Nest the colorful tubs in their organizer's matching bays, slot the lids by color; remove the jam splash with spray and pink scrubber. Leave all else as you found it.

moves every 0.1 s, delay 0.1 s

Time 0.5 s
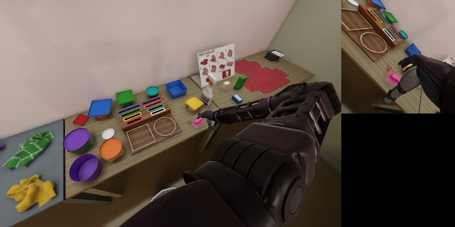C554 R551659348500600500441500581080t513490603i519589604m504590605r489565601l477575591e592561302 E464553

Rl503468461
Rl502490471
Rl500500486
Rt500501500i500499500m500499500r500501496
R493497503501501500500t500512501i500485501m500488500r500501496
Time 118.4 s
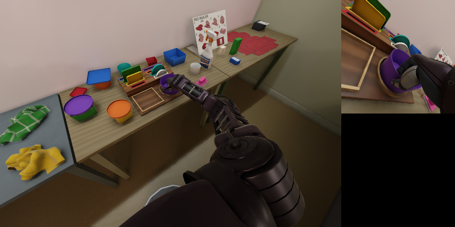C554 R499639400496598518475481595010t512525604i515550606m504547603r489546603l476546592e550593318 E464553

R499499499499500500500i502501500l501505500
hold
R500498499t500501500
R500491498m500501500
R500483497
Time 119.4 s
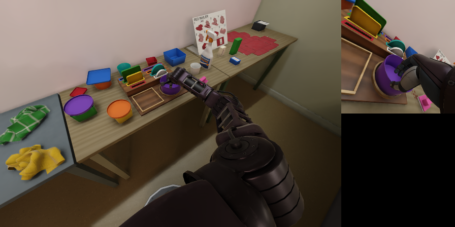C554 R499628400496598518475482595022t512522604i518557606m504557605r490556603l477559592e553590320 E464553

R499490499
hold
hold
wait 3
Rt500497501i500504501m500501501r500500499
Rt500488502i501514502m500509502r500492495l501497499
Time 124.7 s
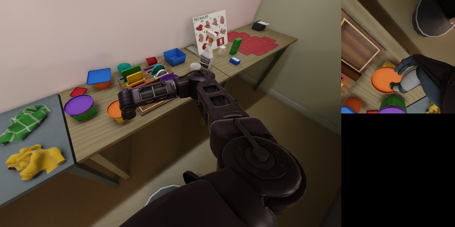C554 R444622347440542569523591465028t513519604i520560605m506560605r492534555l482533550e527571331 E464553

R497499496502494497500
hold
hold
hold
R499510500
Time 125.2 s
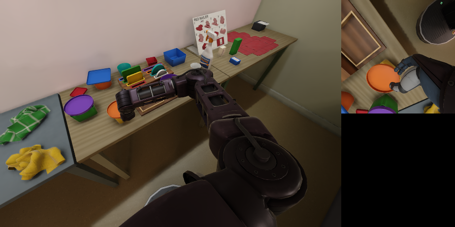C554 R443622345435542563531591471028t513519604i520560605m506560605r492534555l482533550e525570331 E464553

R498522501
R497530502500499500500
R496532502
R496528503
R494522504
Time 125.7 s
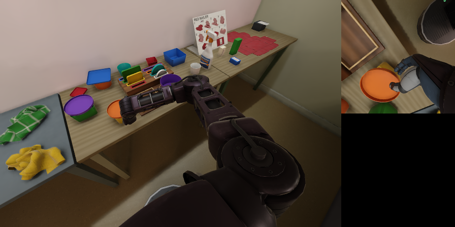C554 R441634346435543563531591471028t513519604i520560605m506560605r492534555l482533550e524576330 E464553

R493515506
R492509507
R495504504
hold
hold
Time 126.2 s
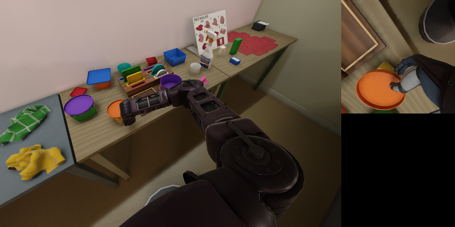C554 R439640349435542563531591471028t513519604i520560605m506560605r492534555l482533550e520579328 E464553

hold
Rt500505500i500495500m500496500
hold
Ri500495500m500496500
Rt500504500i500495500m500496500
Ri500495500m500496500
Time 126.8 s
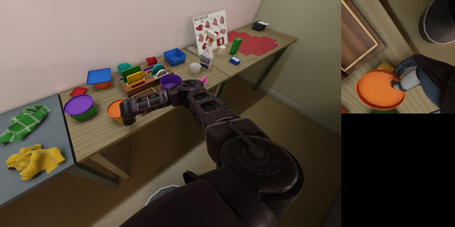C554 R439640349435542563531591471018t513524604i520555605m506555605r492534555l482533550e520579328 E464553

Rt500503500i500495500m500496500
Rt500504500i500495500m500495500
Ri500495500m500495500
Rt500504500i500494500m500495500
Rt500504500i500494500m500495500
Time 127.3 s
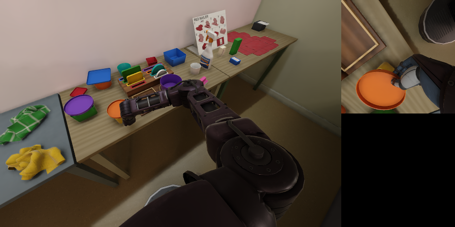C554 R439640349435542563531591471006t513528604i520547606m506548605r492534555l482533550e520579328 E464553

Rt500499500i500496500m500495500
Rt500502500i499497499m500499500
Rt501510497i498494497m499498498l500500499
Rt502519493i498492496m499496496r500500497l501500498
Rt503523491i498492496m499493496
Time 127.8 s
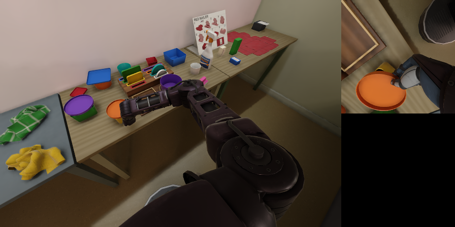C554 R439640349435543563531591471003t512528605i520543606m505544605r492534555l482533550e520579328 E464553

Ri497492496l501500498
Rt503520492i497492496r500500498l501500498
Ri497491496r500500498
Rt504520492i498491496r500500498l500500498
hold
Ri498491496r499500498l500500498
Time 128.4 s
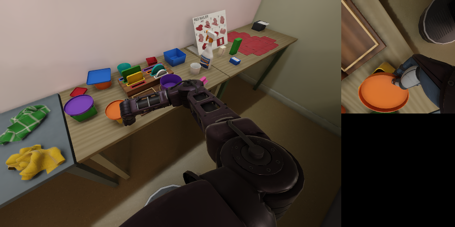C554 R439640349435543563531591471001t512530604i520543606m505544604r492534551l483533546e520579328 E464553

R499498499
R499488499500501501500
R500478500499503502500i497491496r500501498l500501499
R501475503498508505500
R502477506497514508500
R502482509496520511500
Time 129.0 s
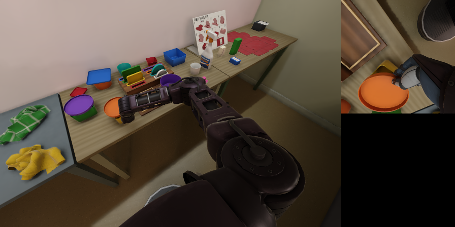C554 R439634350436542565527591468001t511530604i519543606m505544604r492535548l482534544e521576329 E464553

R502485511495523513500t505520492i499491496r500501499l500501499
R503487512494525514500
R503486512494525515500
R503485512494525516500
R503485512494525516500
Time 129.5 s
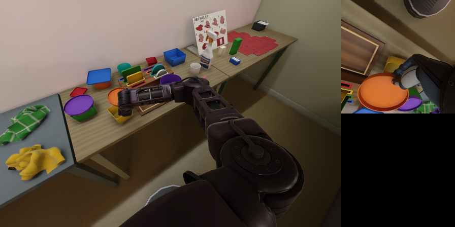C554 R441626356457537582492589456001t512530604i521543606m505544604r492536547l482535543e524578329 E464553

R503485513493524516500
R503485513493524517500
R503485513493523517500
R503485513493523517500
R503485513492523518500
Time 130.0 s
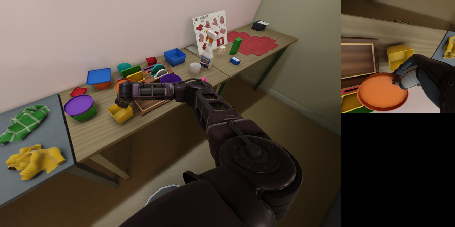C554 R443619364482539590450576458001t512530604i521543606m505544604r492536547l482535543e526580328 E464553

R502484513492523519500
R503484514492522519500
R503484514492521519500t505520492i497491496r500501500
R504484514492521520500
R504483514492521520500
